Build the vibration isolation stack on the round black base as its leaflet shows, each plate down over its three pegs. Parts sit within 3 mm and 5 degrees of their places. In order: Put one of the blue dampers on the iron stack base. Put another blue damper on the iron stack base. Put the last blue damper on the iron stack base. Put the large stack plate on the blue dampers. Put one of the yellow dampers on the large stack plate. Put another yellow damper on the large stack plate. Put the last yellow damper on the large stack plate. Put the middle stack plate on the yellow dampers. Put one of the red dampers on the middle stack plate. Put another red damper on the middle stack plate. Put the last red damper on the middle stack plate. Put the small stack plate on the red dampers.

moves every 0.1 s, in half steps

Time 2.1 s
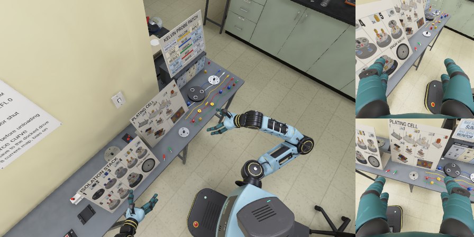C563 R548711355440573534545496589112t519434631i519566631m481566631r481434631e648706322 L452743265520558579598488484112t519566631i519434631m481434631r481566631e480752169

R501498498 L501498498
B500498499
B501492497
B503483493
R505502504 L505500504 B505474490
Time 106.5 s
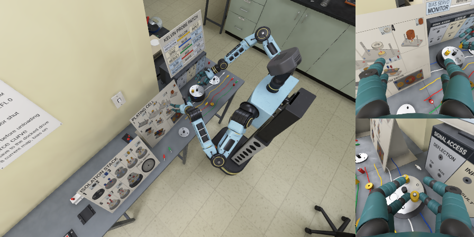C563 R538772473423559474467500594033t519475631i519524631m481515629r481485629e639693504 L503750409468562572591500541112t519566631i519434631m481434631r481566631e557760318

hold
hold
hold
R503500500
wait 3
R496508498
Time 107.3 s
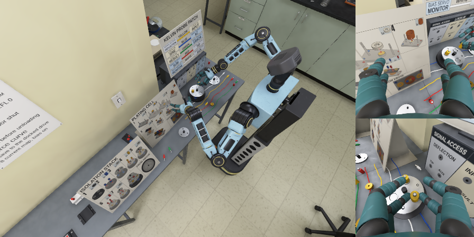C563 R538773473423558473467500594033t519475631i519524631m481515629r481485629e639693504 L503750409468562572591500541112t519566631i519434631m481434631r481566631e557760318

R490518496
R490526496
R496528498
R501524499
R503518500
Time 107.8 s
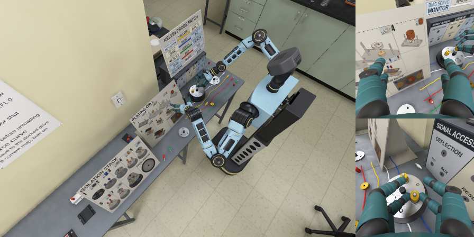C563 R536778472423558473467500594033t519475631i519524631m481515629r481485629e636697504 L503750409468562572591500541112t519566631i519434631m481434631r481566631e557760318

R504512499
R503510500
R503506500
hold
hold
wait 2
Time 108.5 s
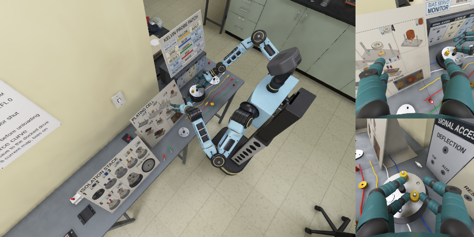C563 R537780472423558473467500594033t519475631i519524631m481515629r481485629e635699504 L503750409468562572591500541112t519566631i519434631m481434631r481566631e557760318

Rm500506500r500494500
Rm500507499r500493499
hold
Rm500508500r500492500
Rm500503501r500497501
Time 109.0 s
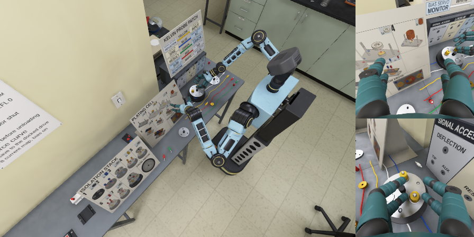C563 R537780472423558473467500594033t519475631i519524631m481523629r481477629e635699504 L503750409468562572591500541112t519566631i519434631m481434631r481566631e557760318

Rm500501502r500499502
Rm500499502r500501502
hold
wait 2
R503482500
R506462500
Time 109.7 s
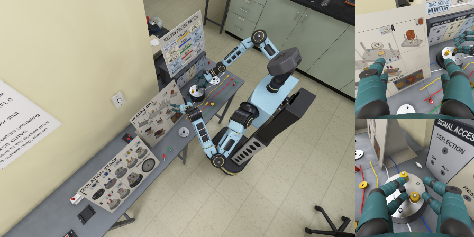C563 R537779472423558473467500594033t519475631i519524631m481523631r481477631e636699504 L503750409468562572591500541112t519566631i519434631m481434631r481566631e557760318

R514438497
R530428494
R563438487
R591456482
R601478481
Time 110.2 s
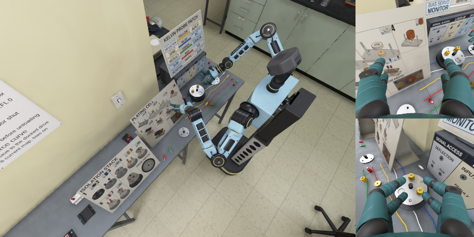C563 R548766470423558474468499595033t519475631i519524631m481523631r481477631e644685503 L503750409468561572591500541112t519566631i519434631m481434631r481566631e557760318

R595494481
R571510484
R545520490e521508513
R524518496
hold
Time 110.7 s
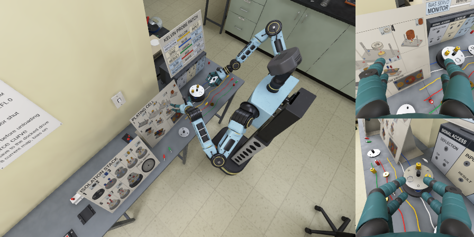C563 R559768468423558474467500595033t519475631i519524631m481523631r481477631e652682504 L503750409468562572591500541112t519566631i519434631m481434631r481566631e557760318

hold
hold
hold
R501500499 B499499500
B491499500
B476498500
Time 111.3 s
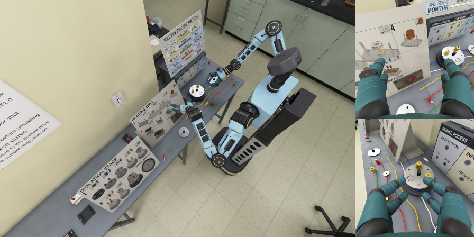C563 R560769468423559473467500594033t519475631i519524631m481523631r481477631e653683503 L503751409468562572591500541112t519566631i519434631m481434631r481566631e558760317

B461498500
B452497500
B449497500
B453497500
B464498499
